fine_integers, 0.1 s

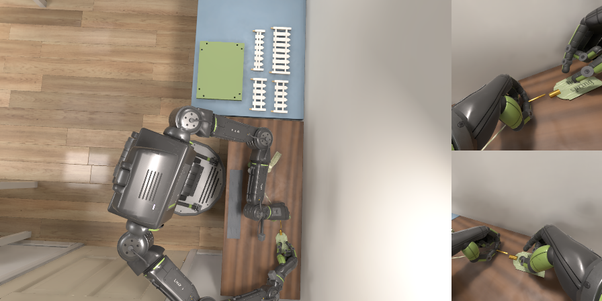R 588 -98 48, -30 63 -71, 88 47 4, 4, tips 15 33 124, 16 61 125, 6 43 74, -10 40 66, -22 39 60. L 545 4 5, 27 -15 -95, -87 -46 -18, 0, tips 18 -38 105, 19 -51 107, 7 -45 63, -10 -43 56, -22 -42 50. Base. Camera 243 77 1263, -4 10 -99, 94 35 0
58758,-9795,4806,-12419,-20961,-5560,431,1489,3274,12446,1553,6084,12515,645,4326,7418,-954,4017,6598,-2163,3909,5982,54452,408,523,-26229,16278,-4878,0,1760,-3834,10542,1928,-5123,10724,651,-4498,6300,-1040,-4258,5559,-2203,-4190,5040,0,0,0

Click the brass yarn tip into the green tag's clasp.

58806,-9688,4868,-12419,-20962,-5562,454,1492,3253,12450,1544,6099,12515,641,4312,7412,-954,4017,6604,-2150,3910,5993,54440,610,507,-26229,16276,-4878,0,1890,-4578,10118,2081,-4389,10257,651,-4500,6291,-1061,-4282,5531,-2164,-4188,5036,-23,3,-2
